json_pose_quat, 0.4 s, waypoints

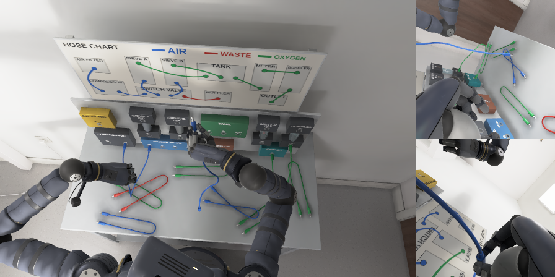R 482 -27 639, 93 36 -5, -37 93 0, 0, tips 17 37 124, 16 59 126, 7 45 63, -10 43 56, -22 42 51. L 403 225 369, 42 -8 -90, 17 99 0, 19, tips 15 -23 124, 15 -71 125, 6 -44 74, -10 -40 66, -22 -39 60. Base. Camera 83 -102 1442, 42 4 -91, 8 -100 -1
{"right": {"position": [0.482, -0.027, 0.639], "rotation": [0.678, -0.136, 0.711, 0.127], "gripper": 0.000, "thumb": [0.017, 0.037, 0.124], "index": [0.016, 0.059, 0.126], "middle": [0.007, 0.045, 0.063], "ring": [-0.010, 0.043, 0.056], "little": [-0.022, 0.042, 0.051]}, "left": {"position": [0.403, 0.225, 0.369], "rotation": [0.218, 0.083, 0.972, -0.021], "gripper": 0.019, "thumb": [0.015, -0.023, 0.124], "index": [0.015, -0.071, 0.125], "middle": [0.006, -0.044, 0.074], "ring": [-0.010, -0.040, 0.066], "little": [-0.022, -0.039, 0.060]}, "base": [0.000, 0.000, 0.000]}

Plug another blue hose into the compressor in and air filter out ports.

{"right": {"position": [0.484, -0.026, 0.648], "rotation": [0.686, -0.130, 0.706, 0.122], "thumb": [0.017, 0.052, 0.119], "index": [0.019, 0.043, 0.120], "middle": [0.007, 0.045, 0.062], "ring": [-0.011, 0.044, 0.055], "little": [-0.021, 0.042, 0.051]}, "left": {"index": [0.015, -0.070, 0.125], "little": [-0.021, -0.039, 0.060]}}
